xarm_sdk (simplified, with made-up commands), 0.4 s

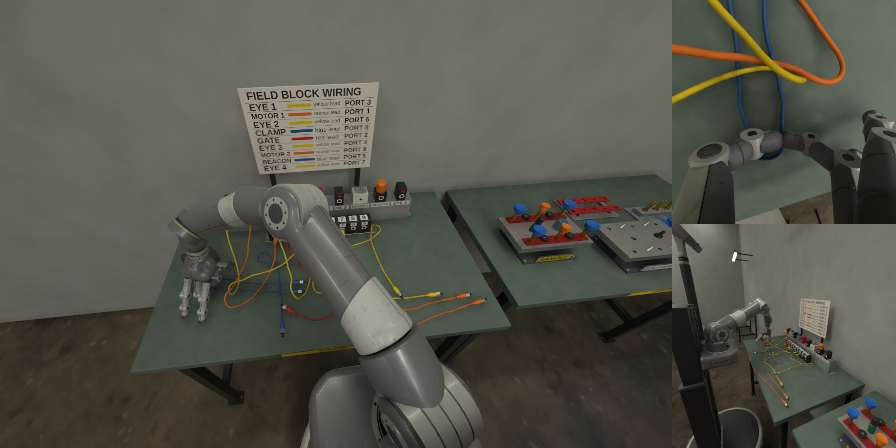R 515 507 13, -13 10 -99, -94 31 15, 0, tips 0 -13 158, 30 108 170, 0 6 161, -30 103 173. Base. Head -8 47. Camera 19 146 815, 67 -9 -73, -14 -99 0
arm.set_servo_cartesian([515.2, 506.9, 12.8, 171.1, 3.2, -108.7])
arm.set_gripper_position(0)
arm.move_thumb(0.0, -13.3, 158.5)
arm.move_index(30.3, 107.6, 170.2)
arm.move_middle(0.0, 5.8, 160.6)
arm.move_ring(-30.3, 102.9, 172.8)
base.move(0.0, 0.0, 0.0)
head.move(-7.9, 47.1)

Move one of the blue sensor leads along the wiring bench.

arm.set_servo_cartesian([515.1, 507.8, 30.6, 166.0, 3.0, -109.0])
arm.move_thumb(0.0, 2.7, 148.5)
arm.move_index(30.3, 103.5, 172.7)
arm.move_middle(0.0, -17.6, 143.4)
arm.move_ring(-30.3, 97.3, 174.7)
base.move(0.1, 0.0, 0.0)
